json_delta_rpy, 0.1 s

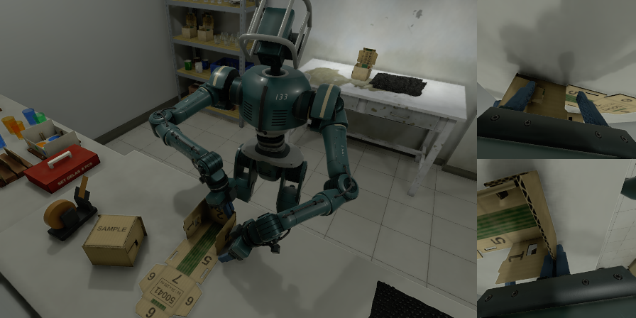R 475 34 72, 4 35 -93, -100 8 -1, 3. L 566 71 39, -1 -58 -81, 100 0 -1, 81. Base. Camera 1003 312 782, -71 -34 -62, -43 90 0

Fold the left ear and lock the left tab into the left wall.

{"right": {"grip": 0.00}, "left": {"position": {"x": 2.3, "y": 2.9, "z": -0.5}, "rotation": {"roll": -0.7, "pitch": -0.1, "yaw": 4.0}}}
